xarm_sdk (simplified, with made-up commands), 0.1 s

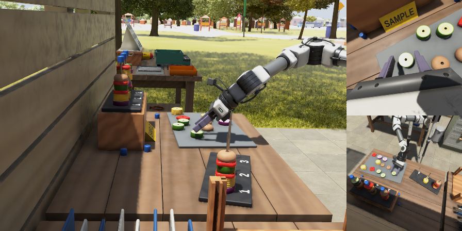R 860 -298 50, 61 -36 -71, -51 -86 0, 53. Base. Camera 1359 780 403, -34 -90 -26, -94 34 3
arm.set_servo_cartesian([860.4, -298.3, 50.4, 179.6, -44.9, -30.4])
arm.set_gripper_position(407)
base.move(0.0, 0.0, 0.0)

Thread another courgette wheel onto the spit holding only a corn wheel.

arm.set_servo_cartesian([859.7, -299.5, 44.5, 179.6, -44.9, -30.4])
base.move(-0.1, 0.1, 0.0)
